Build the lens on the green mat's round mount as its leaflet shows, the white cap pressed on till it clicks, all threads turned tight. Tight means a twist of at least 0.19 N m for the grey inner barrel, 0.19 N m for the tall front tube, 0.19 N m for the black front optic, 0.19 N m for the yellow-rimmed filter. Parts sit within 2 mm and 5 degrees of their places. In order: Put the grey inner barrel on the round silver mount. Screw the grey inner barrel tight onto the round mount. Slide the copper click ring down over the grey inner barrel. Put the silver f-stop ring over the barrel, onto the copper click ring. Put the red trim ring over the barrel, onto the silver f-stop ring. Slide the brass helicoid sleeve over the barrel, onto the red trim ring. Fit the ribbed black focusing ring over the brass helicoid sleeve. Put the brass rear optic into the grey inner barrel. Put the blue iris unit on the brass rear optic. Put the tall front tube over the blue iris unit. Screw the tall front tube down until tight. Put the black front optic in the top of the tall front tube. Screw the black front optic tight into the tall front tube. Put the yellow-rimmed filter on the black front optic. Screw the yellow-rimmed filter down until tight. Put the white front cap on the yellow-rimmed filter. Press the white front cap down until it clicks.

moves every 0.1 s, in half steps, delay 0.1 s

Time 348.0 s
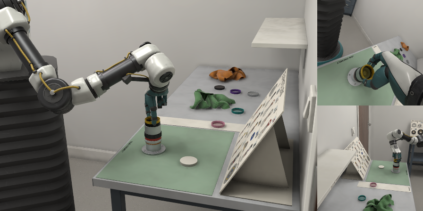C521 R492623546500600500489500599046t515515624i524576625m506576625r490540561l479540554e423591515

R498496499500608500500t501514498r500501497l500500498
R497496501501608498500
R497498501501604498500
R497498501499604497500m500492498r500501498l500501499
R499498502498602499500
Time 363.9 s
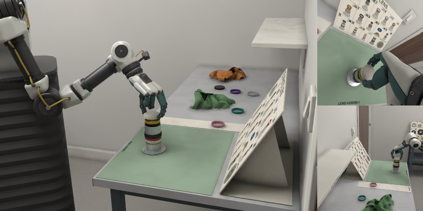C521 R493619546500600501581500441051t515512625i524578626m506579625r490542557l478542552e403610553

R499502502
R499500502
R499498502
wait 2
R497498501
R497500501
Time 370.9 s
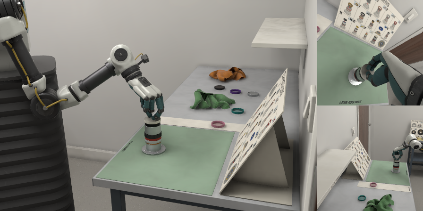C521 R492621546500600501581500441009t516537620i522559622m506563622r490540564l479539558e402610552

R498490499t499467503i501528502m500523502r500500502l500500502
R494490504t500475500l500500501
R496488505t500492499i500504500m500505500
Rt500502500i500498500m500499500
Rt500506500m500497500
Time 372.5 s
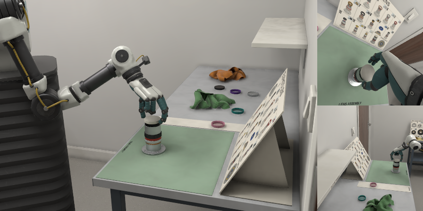C521 R492623546500600500581500441064t515507624i524587625m506587625r490540566l479539560e401610553

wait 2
Rt500506500i500494500m500495500
hold
Rt500506500i500494500m500495500
Rt500505500i500495500m500495500
Rt500499500i500495500m500495500
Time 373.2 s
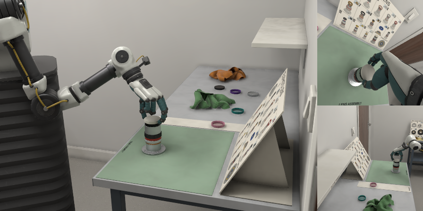C521 R493623546500600500581500441055t515512624i524581625m506582625r490540566l479539560e401610553

Rt500499500i500495500m501500500
Rt500504500i500499500m500499500r500500499
R497498503t500506500r500501498l500500498
Rt500507500m500498500r500500497
R497496501i499498500r500500497l501500497
R499494502t500504500m500497499r500500497
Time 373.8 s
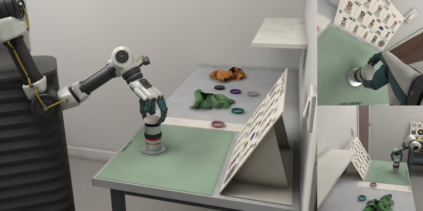C521 R492623546500600500581500441052t515513624i524579625m506581625r490540564l479539558e401610553

R499494502l500501498
Ri500497500r500501498
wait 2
Rt500502500i500499500m500499500
Rt500499500i499500500m500499500r500500501
Rt500498500i500502500m500502500
Rt500496500i500504500m500504500
Rt500491500i500511500m500510500r500499501l500500501
R497496501t500493500r500500502l500499502
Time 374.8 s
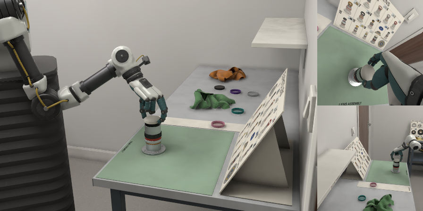C521 R493623546500600500581500441056t515510624i524581626m506582625r491541561l478540555e401610553

Ri500506500l501499503
Rr500500502
Rr499500502l500500502
Rr499500502
R499488502r500500502l500500501
R499470502
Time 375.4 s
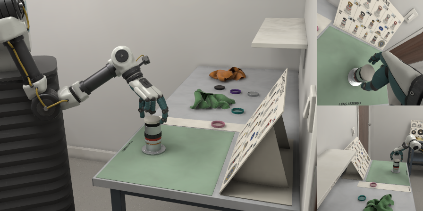C521 R492623546500600500581500441072t515503624i524590626m506591625r490541565l478539559e401610553

R495452503499494491500
R489438503497480476500
R479438502495470465500
R468442500493464458500
R460452502489462455500
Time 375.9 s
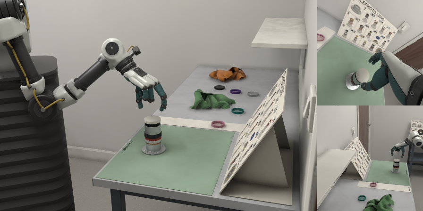C521 R491611546515599499586487452072t515503624i524590626m506591625r490540566l479539560e397611551

R455460504486462453500
R450470505483464455500
R446476504481468456500
R446484504483474463500
R452490506487480475500
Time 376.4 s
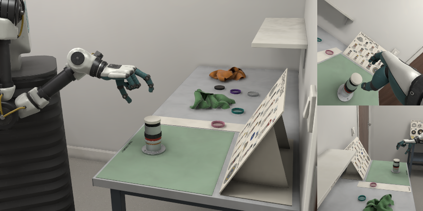C521 R481601546553585497583447485072t515503624i524590626m506591625r490540566l479539560e366612539

R468496507492488485500
hold
R499502504
hold
hold
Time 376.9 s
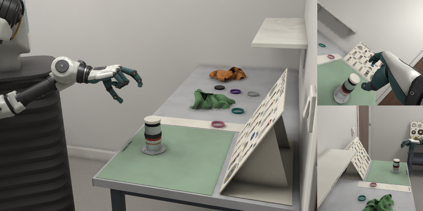C521 R474599546564577497576436496072t515503624i524590626m506591625r490540566l479539560e352607531

hold
hold
hold
hold
hold
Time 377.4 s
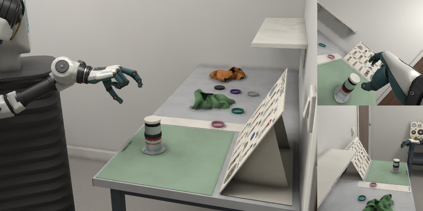C521 R474600546564577497577436496072t515503624i524590626m506591625r490540566l479539560e352607531

hold
hold
hold
hold
hold
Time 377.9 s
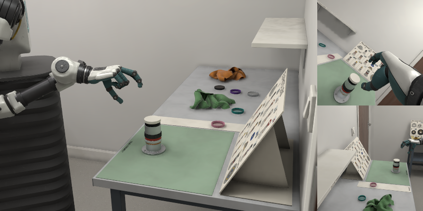C521 R474600546564577497577436496072t515503624i524590626m506591625r490540566l479539560e352607531

done
